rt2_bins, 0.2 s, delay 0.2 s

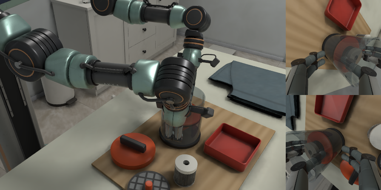R 645 -146 905, -1 50 -87, 2 -87 -50, 39, tips 0 -28 145, 12 29 147, -12 29 147. L 643 -22 906, 2 -50 -87, 2 -87 50, 39, tips 0 28 145, 12 -29 147, -12 -29 147. Base. Camera 720 -687 1372, -25 78 -57, 95 30 0

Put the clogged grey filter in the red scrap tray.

0 128 128 128 128 128 128 165 128 125 128 128 128 128 128 128 128 128 128 128 128 128 128 165 128 130 128 128 128 128 128 128 128 128 128 128
